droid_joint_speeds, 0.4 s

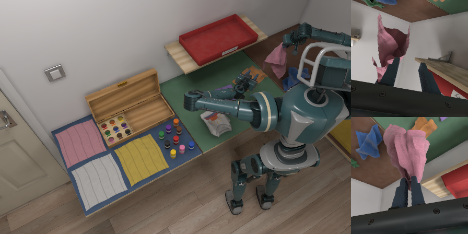R joints 101 30 -77 108 77 -100 80, 485 -92 438, 46 -4 -88, 9 100 0, 8. L joints 70 63 -104 133 -34 -30 102, 430 81 291, 69 -69 -21, 70 71 -1, 40. Torso joints 463. Base. Camera -598 735 1570, 53 -10 -84, -17 -99 2

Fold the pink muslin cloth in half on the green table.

[0.05, -0.18, -0.05, -0.30, -0.10, -0.02, 0.03, 0.96, -0.11, -0.55, -0.01, 0.16, 0.44, -1.21, -0.34, 0.64, 0.000, 0.000, 0.000, 0.000]
